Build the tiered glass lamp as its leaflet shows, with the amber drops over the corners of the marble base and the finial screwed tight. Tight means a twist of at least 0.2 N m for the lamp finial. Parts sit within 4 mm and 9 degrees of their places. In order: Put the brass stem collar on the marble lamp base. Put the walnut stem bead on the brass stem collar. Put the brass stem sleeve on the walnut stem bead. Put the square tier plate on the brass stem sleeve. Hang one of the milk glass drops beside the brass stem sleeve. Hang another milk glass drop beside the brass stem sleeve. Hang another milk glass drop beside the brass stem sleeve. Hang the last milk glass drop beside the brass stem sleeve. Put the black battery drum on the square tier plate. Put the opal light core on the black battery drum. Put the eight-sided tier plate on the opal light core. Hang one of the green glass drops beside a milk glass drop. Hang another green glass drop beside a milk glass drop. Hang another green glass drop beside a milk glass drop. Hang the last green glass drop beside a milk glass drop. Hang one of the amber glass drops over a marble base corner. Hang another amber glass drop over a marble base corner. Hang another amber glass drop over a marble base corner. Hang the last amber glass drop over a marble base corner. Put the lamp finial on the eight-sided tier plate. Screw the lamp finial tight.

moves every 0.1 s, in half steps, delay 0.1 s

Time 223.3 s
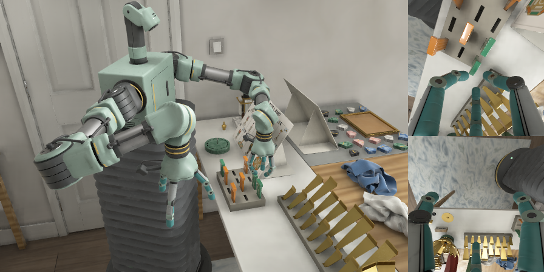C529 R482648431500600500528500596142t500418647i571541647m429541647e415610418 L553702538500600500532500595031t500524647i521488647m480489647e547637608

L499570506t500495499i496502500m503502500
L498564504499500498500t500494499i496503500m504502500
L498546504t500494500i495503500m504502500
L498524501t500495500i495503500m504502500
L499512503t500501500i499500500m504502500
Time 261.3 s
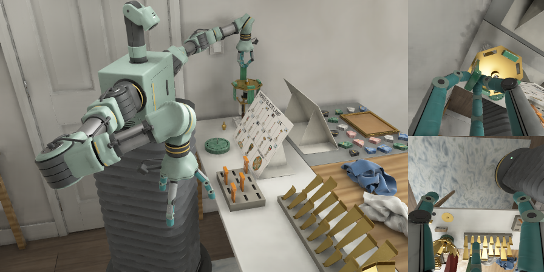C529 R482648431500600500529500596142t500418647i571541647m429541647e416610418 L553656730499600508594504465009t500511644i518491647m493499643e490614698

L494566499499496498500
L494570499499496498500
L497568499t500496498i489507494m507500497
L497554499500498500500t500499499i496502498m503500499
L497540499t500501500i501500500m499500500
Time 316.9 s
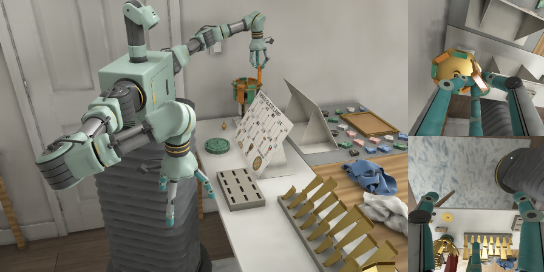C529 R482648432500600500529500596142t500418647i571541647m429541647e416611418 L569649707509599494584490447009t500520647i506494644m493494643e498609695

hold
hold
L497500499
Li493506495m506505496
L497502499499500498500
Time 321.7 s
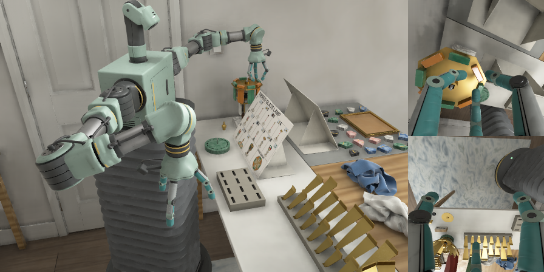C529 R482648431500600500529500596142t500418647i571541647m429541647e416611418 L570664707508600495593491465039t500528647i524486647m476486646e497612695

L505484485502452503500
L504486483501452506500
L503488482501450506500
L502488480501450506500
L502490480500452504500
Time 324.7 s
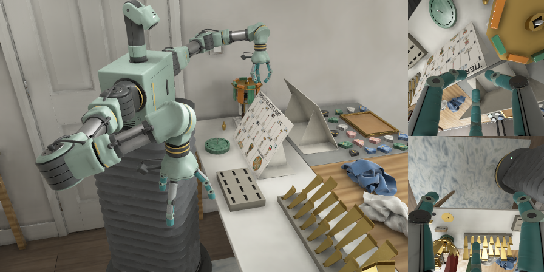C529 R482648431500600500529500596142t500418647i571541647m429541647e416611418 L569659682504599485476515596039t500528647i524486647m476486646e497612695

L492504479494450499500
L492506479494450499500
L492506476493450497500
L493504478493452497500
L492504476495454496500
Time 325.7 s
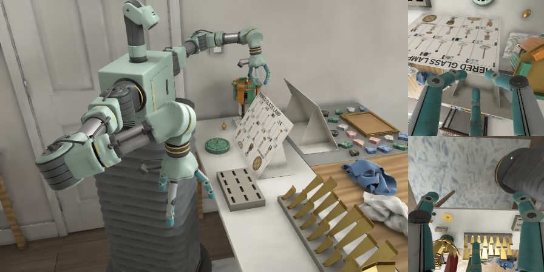C529 R482648431500600500529500596142t500418647i571541647m429541647e416611418 L568661674516597485428522565039t500528647i524486647m476486646e490613698

hold
hold
B500500501
B502499508
B505497522
B508495539
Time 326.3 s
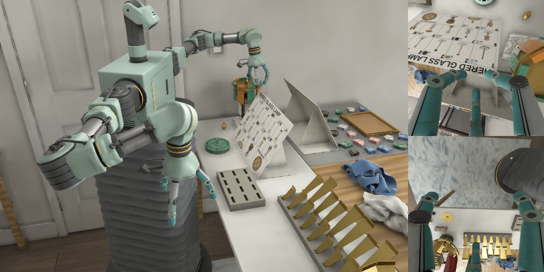C529 R486648432500600500526500597142t500418647i571541647m429541647e420611416 L565661677517597485426522563039t500528647i524486647m476486646e487613699

B511494554
B513493564
B515492572
B516491575
L496500500 B516492575
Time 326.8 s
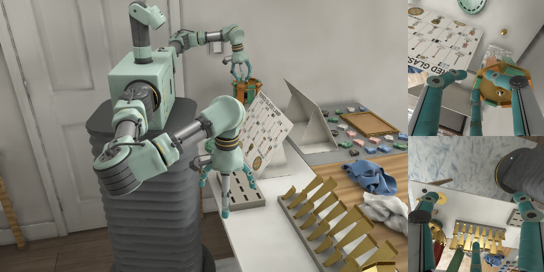C529 R520648442500600500504500600142t500418647i571541647m429541647e459611412 L542661698520598490414522545039t500528647i524486647m476486646e461613702

B514492569
B512493560
B510494547
B507497532
B503498515
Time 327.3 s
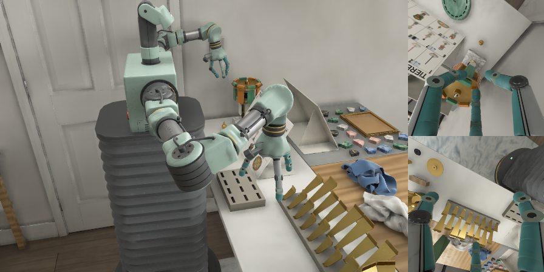C529 R546648456500600500485500599142t500418647i571541647m429541647e492611415 L519660712521597494407522528039t500528647i524486647m476486646e438613700

hold
hold
hold
hold
hold
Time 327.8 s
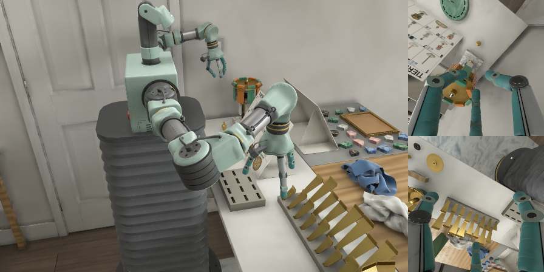C529 R547648456500600500484500599142t500418647i571541647m429541647e493611415 L518660713522597494406522527039t500528647i524486647m476486646e437613700

hold
hold
hold
L494524494
L488548489
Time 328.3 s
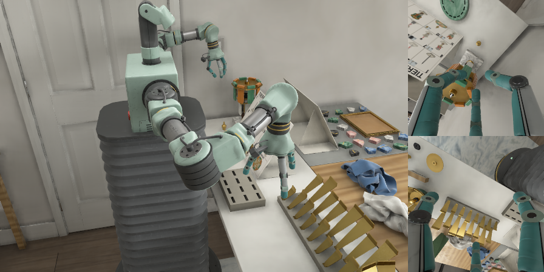C529 R547648456500600500484500599142t500418647i571541647m429541647e493611415 L518661712522597494406522527039t500528647i524486647m476486646e437613700

L477582482
L469602477
L462618477
L460624480
L466628483
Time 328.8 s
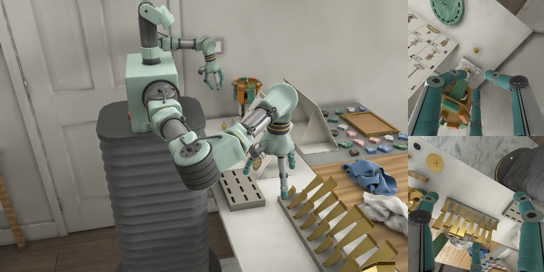C529 R547648456500600500484500599142t500418647i571541647m429541647e493611415 L512682708521598494406522527039t500528647i524486647m476486646e431615699

L476630484499502498500
L495630484
L514628484
L538618481
L554604481
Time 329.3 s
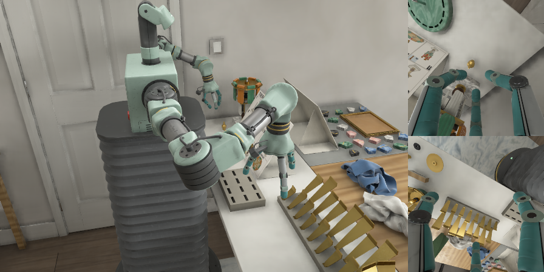C529 R547648456500600500484500599142t500418647i571541647m429541647e494611415 L512709705521597493407523528039t500528647i524486647m476486646e439618700

L562578482502500499500
L559554485e579520498
L539530490
L520512494
hold
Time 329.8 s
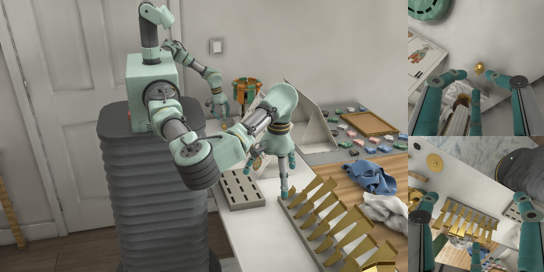C529 R547648456500600500484500599142t500418647i571541647m429541647e493611415 L523721702522597493407523528039t500528647i524486647m476486646e454622700

hold
hold
hold
hold
L499502503
hold
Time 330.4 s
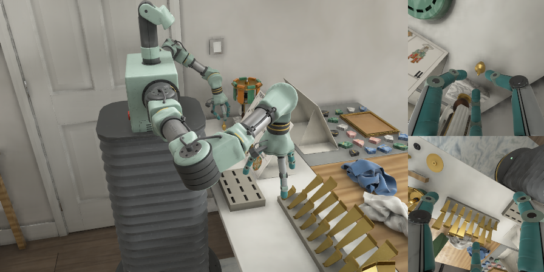C529 R547648456500600500484500599142t500418647i571541647m429541647e493611415 L523721702522597494407523528039t500528647i524486647m476486646e454622700

hold
hold
L500518500
L503538501
L502560499
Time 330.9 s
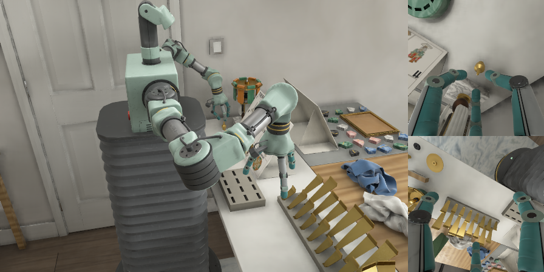C529 R547648456500600500484500599142t500418647i571541647m429541647e493611415 L523723703522597493407523528039t500528647i524486647m476486646e455623700

L500568500t500495500i496502500m503502500
L497560499m504502500
L498544501500500500500t500495500i496503500m504502500
L500524500t500495500i496503500m504502500
Lt500495500i496503500m504502500
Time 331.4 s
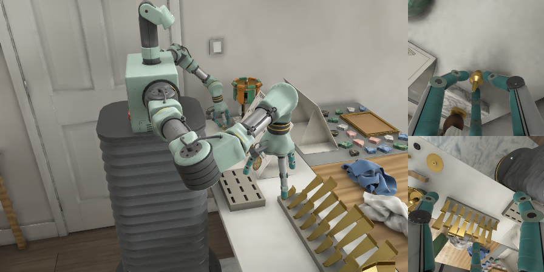C529 R547648456500600500484500599142t500418647i571541647m429541647e493611415 L524734703521597493407522528028t500521647i519489647m480488647e461629698

Lt500495500i495502500m504502500
Lt500501500i495503500m504503500
Lt500497499i497502499m502502499
Lt500492497i491506495m508505496
Lt500486494i485508491m514508492
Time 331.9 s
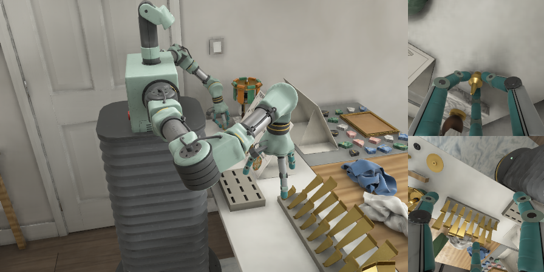C529 R547648456500600500484500599142t500418647i571541647m429541647e493611415 L524734703522597493407523528023t500519647i517491647m482490647e461629698

Lt500486493i483509490m517509491
Li484509491
L497498499t500491496i490506495m511506495
L497482499
L496460500
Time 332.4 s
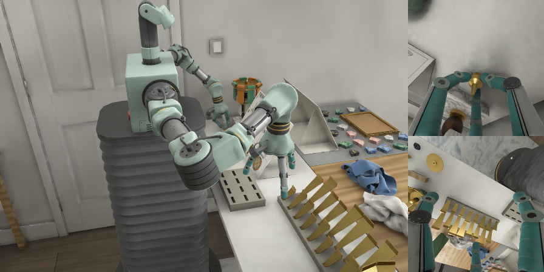C529 R547648456500600500484500599142t500418647i571541647m429541647e493611415 L524734703521597493407522528022t500518646i516491646m483490646e461629698

L483430503
L467406507
L457386510500498500500t500490495i488508493m513507493
L455376514500496500500t500488494i486509492m515508492
L460370515500492500500t500487494i484509491m516509491
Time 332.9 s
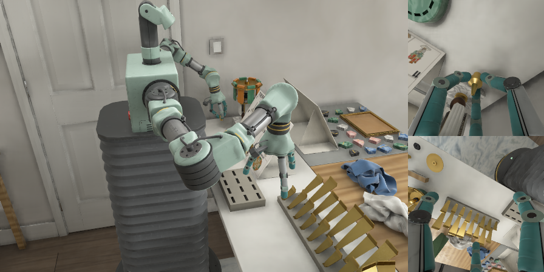C529 R547648456500600500484500599142t500418647i571541647m429541647e493611415 L518714705522597494406523527021t500518646i517491646m483490646e446620700

L466368517500488500500
L478366518500488500500
L488364519498488501500
L506364520498488501500
L518366522498486501500
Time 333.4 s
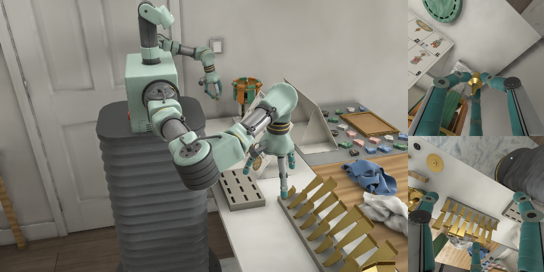C529 R547648456500600500484500599142t500418647i571541647m429541647e494611415 L514685709522597496405523519021t500518646i516491646m483490646e432615699

L537372522500486500500
L555378520500488500500
L579392517500488500500
Re504500502 L595408516500488500500e611476504
L613432512500490500500
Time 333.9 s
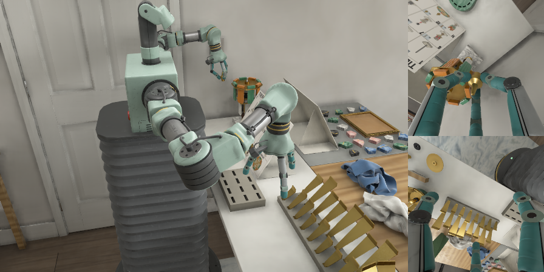C529 R547648456500600500484500599142t500418647i571541647m429541647e494611415 L526660713523597497403523510021t500518646i516491646m483490646e445613701

L621456509
L618490504
L609518500
L587538500
L567544501
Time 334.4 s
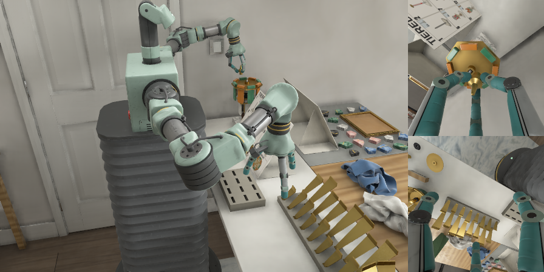C529 R547648456500600500484500599142t500418647i571541647m429541647e493611415 L551657715522597497403522507021t500518646i516491646m483490646e470610698

L537534503
L517518501
hold
hold
hold
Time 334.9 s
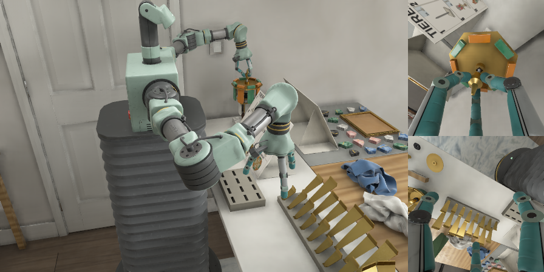C529 R547648456500600500484500599142t500418647i571541647m429541647e493611415 L556661715523597498403523507021t500518646i516491646m483490646e475611696

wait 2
L496502498502500503500
L496506498505500511500
L495510496504500514500
L498512497
L496514498
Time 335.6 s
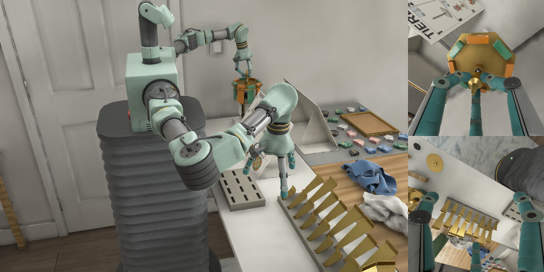C529 R547648456500600500484500599142t500418647i571541647m429541647e493611415 L556662715517599500402517508021t500518646i516491646m483490646e478611695

L497514499
L497514499
L497514499
L497512499
hold
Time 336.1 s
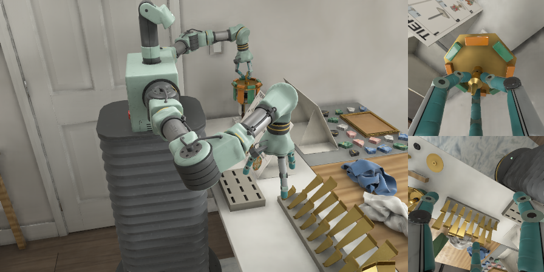C529 R547648456500600500484500599142t500418647i571541647m429541647e493611415 L556665715516599500402516508021t500518646i516491646m483490646e478612695

L496506498
hold
Li485509492
hold
L497502499
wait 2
L497502499
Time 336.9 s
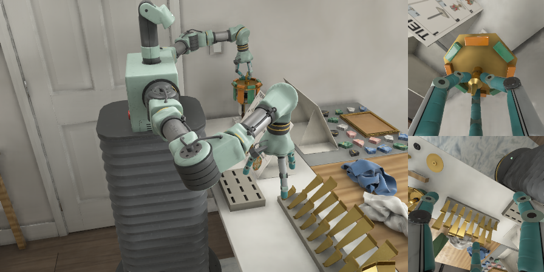C529 R547648456500600500484500599142t500418647i571541647m429541647e493611415 L556665715516599500402516508021t500518646i516491646m483490646e478612695

L497500499
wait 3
L497502499t500491496i490507495m511506495
L497504499t500497499i497502499m503502499
L496506498t500501500i501500500m499500500
Lt500502500i502499500m498499500
Lt500503500i503498500m497499500
L497504499t500504500i503498500m498499500
Lm498499500
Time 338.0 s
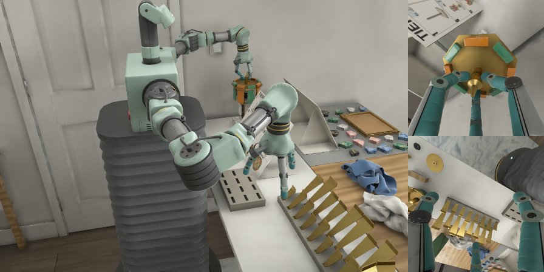C529 R547648456500600500484500599142t500418647i571541647m429541647e493611415 L556666715516599500402516508030t500522646i520489646m479488646e478612695

Lt500503500m499499500
hold
Li501499500
Lt500501500
L500502500500500504500
L502502499500500512500
L504502500500500519500
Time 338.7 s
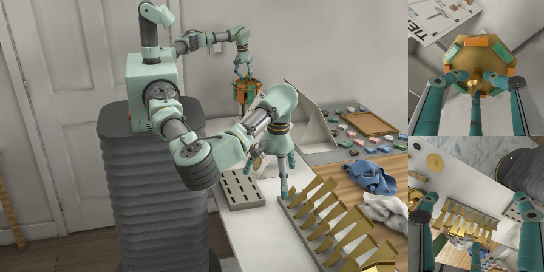C529 R547648456500600500484500599142t500418647i571541647m429541647e493611415 L556666715515599500401515508033t500525647i522488647m479488646e480612694

L504500500499500522500
L504500500501500521500
L502498499501500516500
L499500498502500511500
hold
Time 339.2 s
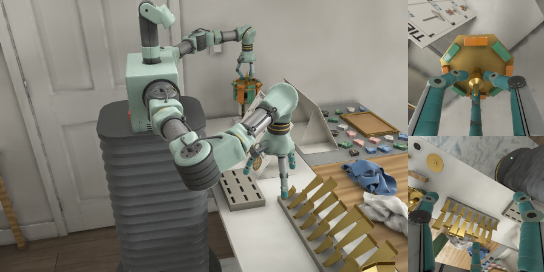C529 R547648456500600500484500599142t500418647i571541647m429541647e493611415 L557666715501600500400501508033t500525647i522487647m479488646e490609690

hold
Lt500495500i496502500m504502500
hold
Lt500495500i496502500m504502500
Lt500495500i496503500m504503500
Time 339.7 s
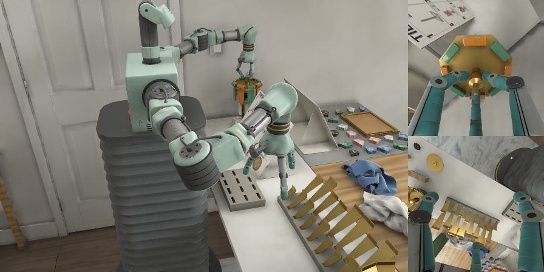C529 R547648456500600500484500599142t500418647i571541647m429541647e493611415 L557666715500600500400500508026t500521647i519489647m481489647e491609689

Lt500500499i496503500m504503500
Lt500499500i499501500m501500500
Lt500493497i493504496m506504496
Lt500488495i488507493m512507493
Lt500485493i484509491m516509491
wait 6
L496500498
hold
hold
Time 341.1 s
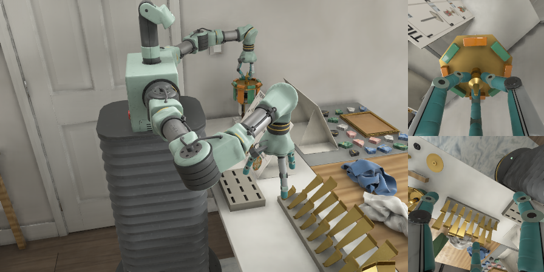C529 R547648456500600500484500599142t500418647i571541647m429541647e493611415 L556666715500600500400500508021t500519646i516490646m484491646e490609690

L497500499500506500500
L497500499500546500500
L497500499500590500500
L497500499500626500500
L496500498500638500500
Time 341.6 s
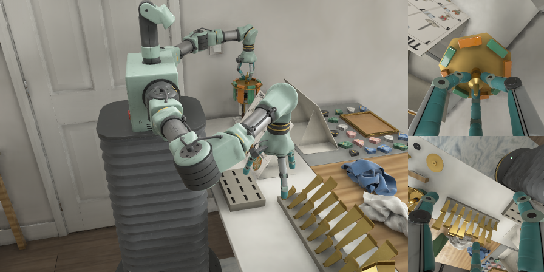C529 R547648456500600500484500599142t500418647i571541647m429541647e493611415 L556666715500600500407500538021t500519646i516490646m484491646e490609689

L496500498500640500500
L497500499500642500500
L497500499500642500500
L497500499500642500500t500487494i485511491
L496500498500640500500
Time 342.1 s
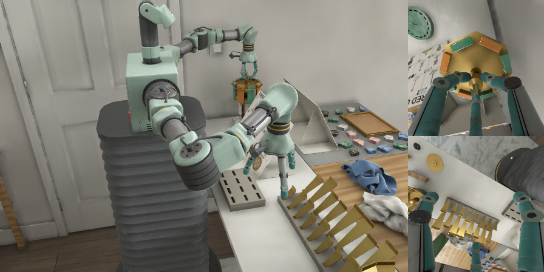C529 R547648456500600500484500599142t500418647i571541647m429541647e493611415 L556666715500600500485500599021t500519646i516490646m484491646e490607689

L497500499500642500500
L497500499500642500500
L497500499500642500500
L496500498500642500500
L497500499500642500500
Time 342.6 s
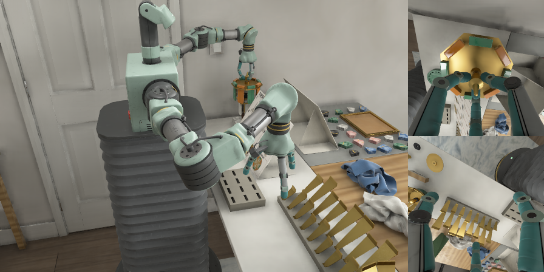C529 R547648456500600500484500599142t500418647i571541647m429541647e493611415 L556666715500600500578500563021t500519646i516490646m484491646e491605689

L497500499500642500500
L497500499499640498500
L497500499499642498500
L497500499499642498500
L497500499502642499500
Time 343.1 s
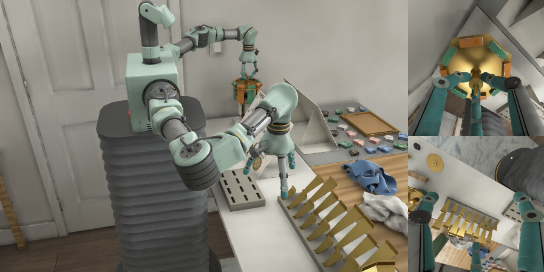C529 R547648456500600500484500599142t500418647i571541647m429541647e493611415 L556666715500600499593500464021t500519646i516491646m484491646e491604689

L497500499502642499500
L496500498500642500500
L497500499500640500500
L497500499500640500500
L497500499500634500500t500490496i489508494m512507494
